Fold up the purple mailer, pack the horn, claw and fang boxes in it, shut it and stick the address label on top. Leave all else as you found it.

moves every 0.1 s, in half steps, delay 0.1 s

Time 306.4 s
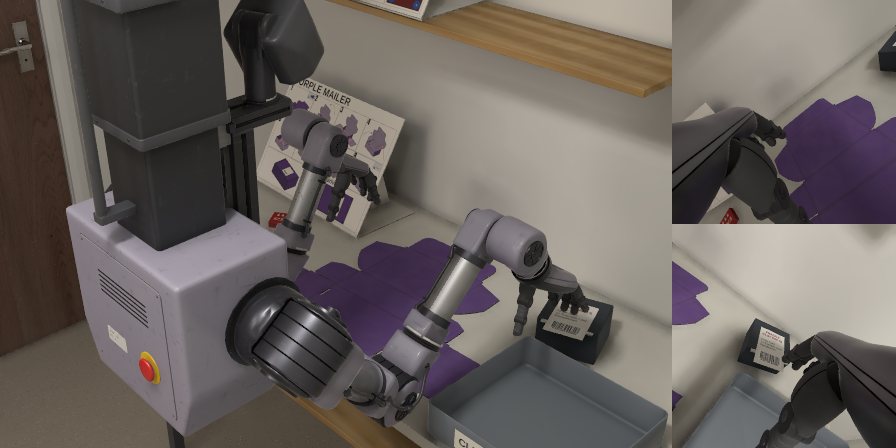C530 R588739576500600500575500567096t515488623i526605624m505606625r484606622l460602603e518743532 L507727657500600500425500434096t515512623i526395624m505394625r484394622l460398603e463742601

hold
R500494500 L500494500
R500480500e500482500 L500482500e500482500
R500464500e500464500 L500464500e500464500
R500450502e500452502 L500450500e500452502
R500450500e503452504 L500448500e503452504
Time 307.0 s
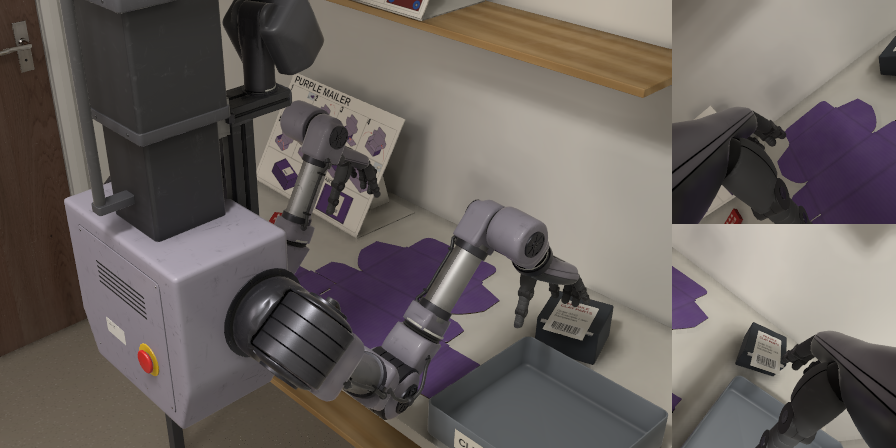C530 R588732576500600500575500567096t515488623i526605624m505606625r484606622l460602603e518737533 L507721657500600500425500434096t515512623i526395624m505394625r484394622l460398603e464736601

R500452500e502456502 L500452500e502454502
R500460500e500458498 L500460500e500458498
R500476500e495468495 L500476500e495470495
hold
hold
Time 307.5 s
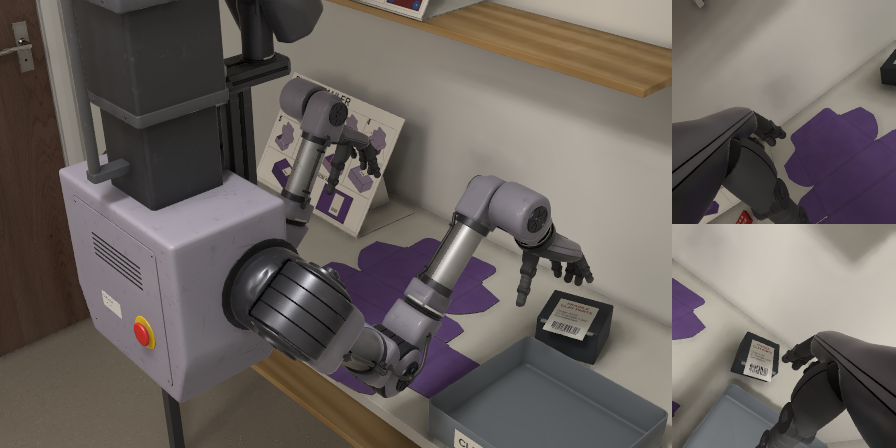C530 R588724576500600500575500567096t515488623i526605624m505606625r484606622l460602603e518728532 L507712657500600500425500434096t515512623i526395624m505394625r484394622l460398603e464727601

L500502500
hold
hold
B499503500
B496511501
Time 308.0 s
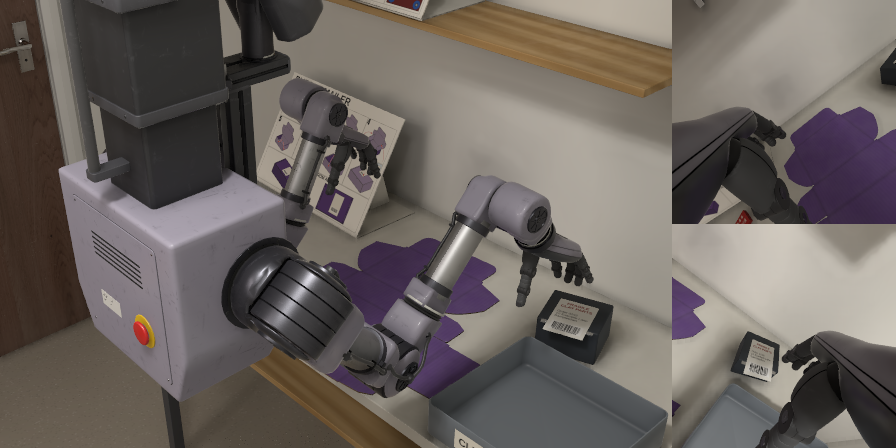C530 R588724576500600500575500567096t515488623i526605624m505606625r484606622l460602603e518728532 L507712657500600500425500434096t515512623i526395624m505394625r484394622l460398603e463727601

B492524502
B487537504
B483548505
B481556505
B480560505
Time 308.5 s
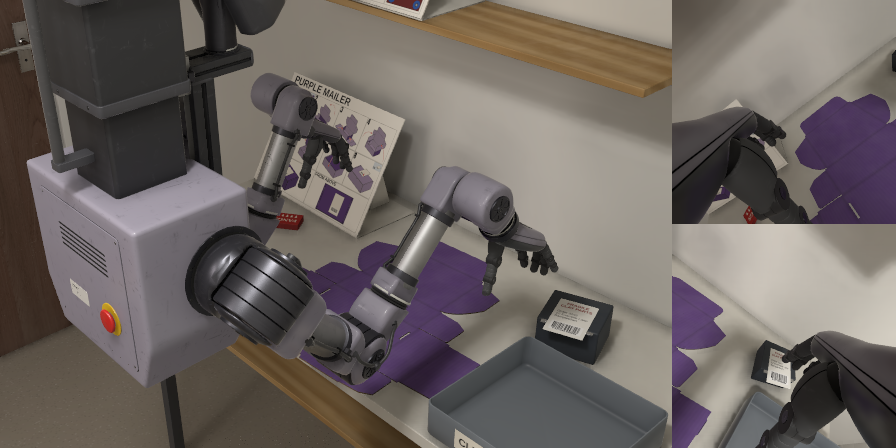C530 R572724586500600500574500567096t515488623i526605624m505606625r484606622l460602603e505728540 L490712666500600500426500433096t515512623i526395624m505394625r484394622l460398603e449727608

B480559506
B480556506
B482550505
B486541503
B491528502
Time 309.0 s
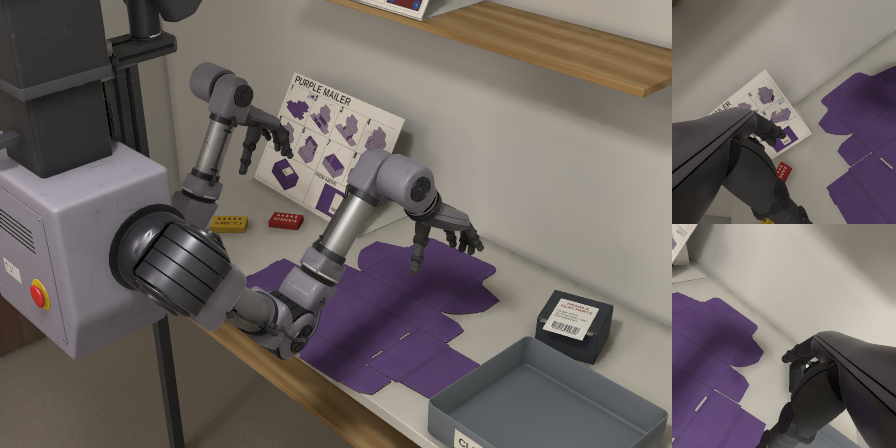C530 R543724604500600500573500569096t515488623i526605624m505606625r484606622l460602603e476728557 L460712682500600500427500431096t515512623i526395624m505394625r484394622l460398603e420727623

B495515501
hold
hold
hold
hold
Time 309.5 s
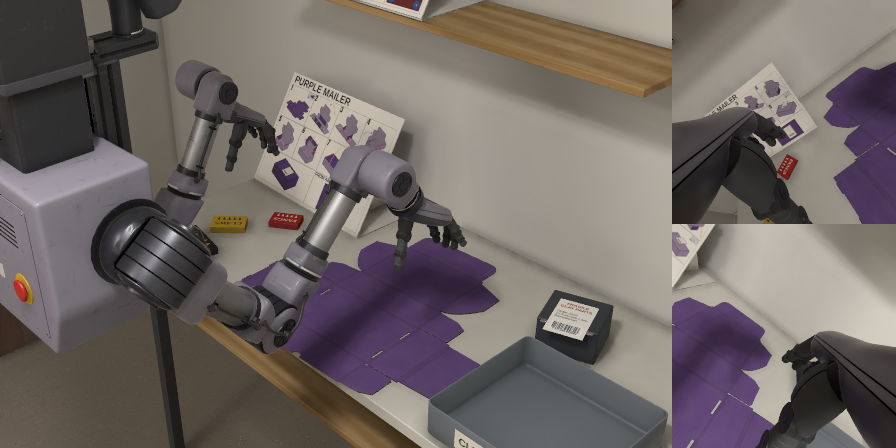C530 R538724607500600500572500569096t515488623i526605624m505606625r484606622l460602603e469728561 L455712685500600500428500431096t515512623i526395624m505394625r484394622l460398603e412727627

hold
hold
hold
Lm500502500
Lm500519499r501511501l501502501
Lm500544485r504542494l505524507
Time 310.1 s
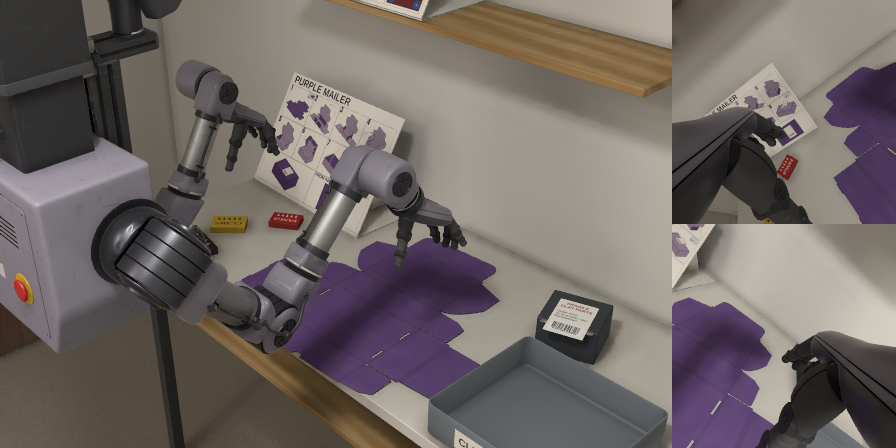C530 R538724607500600500572500569096t515488623i526605624m505606625r484606622l460602603e469728561 L455712685500600500428500431096t515512623i526395624m505400625r484397622l460399604e412727627

Li500501500m500554462r505562467l511553495
Lm500539457r503549448l512559467
Lm500516471r501520459l507536454
Lm500504488r500503481l501509467
Lm500501494r500501493l499498486
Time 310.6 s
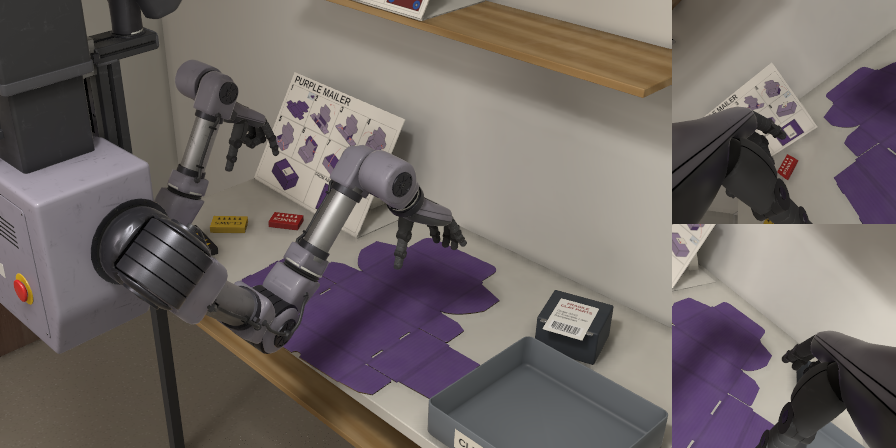C530 R538724607500600500572500569096t515488623i526605624m505606625r484606622l460602603e469728561 L455712685500600500428500431071t515512623i526396624m505456579r489460571l473464566e412727627

Lm500500495r500500495l500499494
Rm500498500 Lm500500497
Rm500481499r501490501l500498501
Rm500456485r504458494l505476507
Rm500446462r505437467l511447495
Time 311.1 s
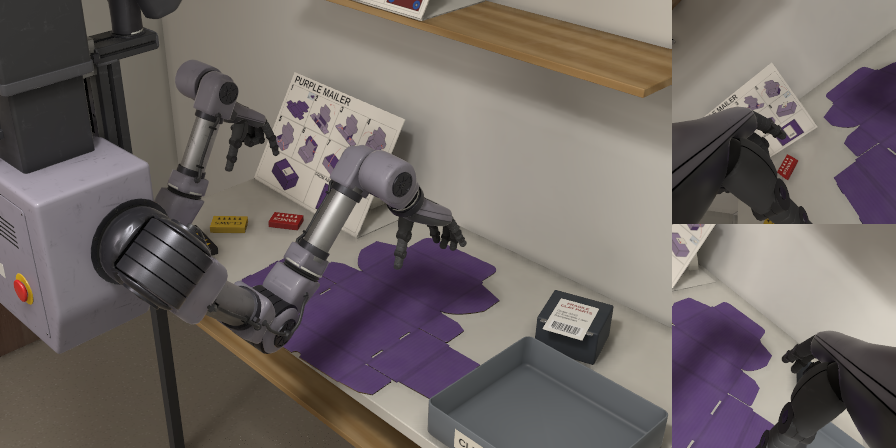C530 R538724607500600500572500569096t515488623i526605624m505593625r485598623l461600604e469728561 L455712685500600500428500431071t515512623i526396624m505457574r489460566l473463560e412727627

Ri500499500m500461457r503451447l512441467
Rm500484471r501480455l507464454
Rm500496488l501491467
Ri500501500m500499494r500501493l499502486
Ri500499501m500500495r500500498l500501494 Li500501501
